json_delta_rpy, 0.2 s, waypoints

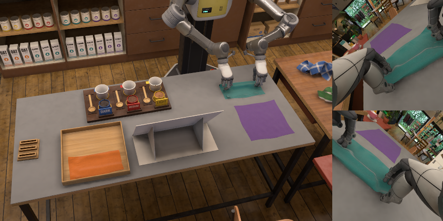R 687 -101 843, 2 0 -100, 100 3 2, 36, tips 13 14 134, 25 65 136, 6 66 136, -11 44 72. L 707 92 843, 2 0 -100, -99 11 -2, 35, tips 13 -14 133, 25 -65 135, 7 -65 135, -11 -43 71. Base. Camera 1999 -899 2231, -64 21 -74, 27 96 3

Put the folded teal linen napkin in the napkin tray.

{"right": {"position": {"x": 0.1, "y": 0.3, "z": -8.2}, "grip": 0.35, "thumb": {"thumb_x": 0.4, "thumb_y": 0.2, "thumb_z": 0.0}, "index": {"index_x": 0.0, "index_y": -0.1, "index_z": 0.0}, "middle": {"middle_x": 0.0, "middle_y": -0.1, "middle_z": 0.0}, "ring": {"ring_x": 0.0, "ring_y": 0.0, "ring_z": -0.9}}, "left": {"position": {"x": 0.0, "y": 0.6, "z": -8.8}, "rotation": {"roll": 0.0, "pitch": 0.7, "yaw": 0.1}, "grip": 0.35, "thumb": {"thumb_x": 0.3, "thumb_y": 0.2, "thumb_z": 0.0}, "index": {"index_x": 0.6, "index_y": 0.4, "index_z": 0.1}, "middle": {"middle_x": 0.0, "middle_y": -0.5, "middle_z": 0.4}, "ring": {"ring_x": 0.0, "ring_y": 0.0, "ring_z": -0.5}}, "base": {"forward": 0.0, "left": -0.2, "turn_left": 0.0}}
